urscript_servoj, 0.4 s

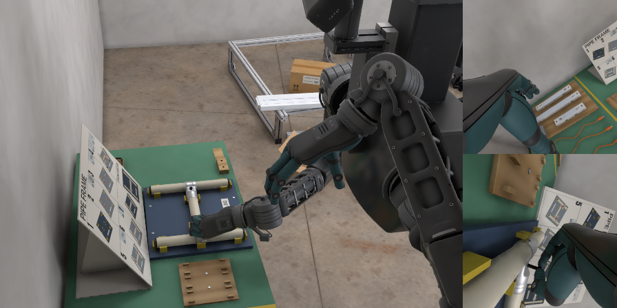R joints -15 21 -36 121 -57 -65 -2, 429 -207 818, 47 -77 -43, 85 52 0, 0, tips 18 35 106, 19 55 108, 7 44 68, -10 41 61. L joints 120 72 -56 135 108 -110 66, 293 246 1296, 0 0 -100, -100 0 0, 96, tips 15 12 123, 21 -106 124, 4 -106 125, -13 -107 122. Torso joints 339. Base. Camera 544 908 1848, -15 -80 -58, -99 17 2
servoj([-0.2575, 0.3630, -0.6340, 2.1077, -0.9972, -1.1342, -0.0320]) # right
rq_move(255) # right
set_thumb([0.018, 0.035, 0.106]) # right
set_index([0.019, 0.055, 0.108]) # right
set_middle([0.007, 0.044, 0.068]) # right
set_ring([-0.010, 0.041, 0.061]) # right
servoj([2.0875, 1.2487, -0.9718, 2.3577, 1.8906, -1.9270, 1.1560]) # left
rq_move(0) # left
set_thumb([0.015, 0.012, 0.123]) # left
set_index([0.021, -0.106, 0.124]) # left
set_middle([0.004, -0.106, 0.125]) # left
set_ring([-0.013, -0.107, 0.122]) # left
set_torso([0.339])
set_base([0.000, 0.000, 0.0000])

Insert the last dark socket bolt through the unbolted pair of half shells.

servoj([-0.2575, 0.3534, -0.6405, 2.0716, -1.0313, -1.1248, 0.0056]) # right
rq_move(254) # right
set_thumb([0.018, 0.037, 0.106]) # right
set_index([0.019, 0.053, 0.107]) # right
set_middle([0.007, 0.044, 0.069]) # right
